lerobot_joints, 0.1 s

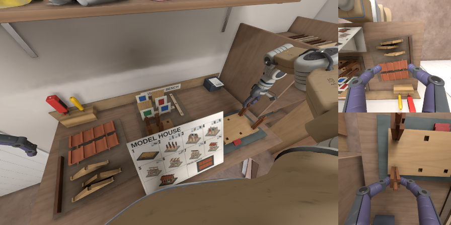R joints 94 56 -129 35 -69 31 -16, 356 -650 140, 0 1 -100, -1 100 1, 15, tips 0 -15 145, 0 16 146. L joints 147 42 -123 124 -75 38 76, 307 295 366, 0 0 -100, -1 100 0, 60, tips 0 38 146, 0 -38 147. Torso joints 629. Base. Head -21 50. Camera 86 -28 644, 60 -23 -77, -36 -93 0
{"right_j1.pos": 93.5, "right_j2.pos": 56.3, "right_j3.pos": -128.9, "right_j4.pos": 35.4, "right_j5.pos": -68.8, "right_j6.pos": 30.5, "right_j7.pos": -16.1, "right_grip.pos": 12, "right_thumb_x.pos": 0.0, "right_thumb_y.pos": -15.4, "right_thumb_z.pos": 145.2, "right_index_x.pos": 0.0, "right_index_y.pos": 15.9, "right_index_z.pos": 146.3, "left_j1.pos": 147.4, "left_j2.pos": 41.7, "left_j3.pos": -122.6, "left_j4.pos": 124.0, "left_j5.pos": -74.7, "left_j6.pos": 38.1, "left_j7.pos": 75.8, "left_grip.pos": 47, "left_thumb_x.pos": 0.0, "left_thumb_y.pos": 38.3, "left_thumb_z.pos": 146.2, "left_index_x.pos": 0.0, "left_index_y.pos": -37.9, "left_index_z.pos": 146.8, "t1.pos": 629.2, "forward.pos": 0.0, "left.pos": 0.0, "turn_left.pos": 0.0, "pan.pos": -21.2, "tilt.pos": 50.0}

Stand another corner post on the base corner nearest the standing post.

{"right_j1.pos": 93.6, "right_j2.pos": 56.1, "right_j3.pos": -129.2, "right_j4.pos": 35.1, "right_j5.pos": -68.9, "right_j6.pos": 30.8, "right_j7.pos": -16.3, "right_grip.pos": 12, "right_thumb_x.pos": 0.0, "right_thumb_y.pos": -17.5, "right_thumb_z.pos": 145.2, "right_index_x.pos": 0.0, "right_index_y.pos": 18.0, "right_index_z.pos": 146.3, "left_j1.pos": 147.4, "left_j2.pos": 41.7, "left_j3.pos": -122.6, "left_j4.pos": 124.0, "left_j5.pos": -74.7, "left_j6.pos": 38.2, "left_j7.pos": 75.8, "left_grip.pos": 48, "left_thumb_x.pos": 0.0, "left_thumb_y.pos": 38.3, "left_thumb_z.pos": 146.7, "left_index_x.pos": 0.0, "left_index_y.pos": -38.5, "left_index_z.pos": 146.9, "t1.pos": 628.9, "forward.pos": 0.0, "left.pos": 0.0, "turn_left.pos": 0.0, "pan.pos": -21.2, "tilt.pos": 50.0}
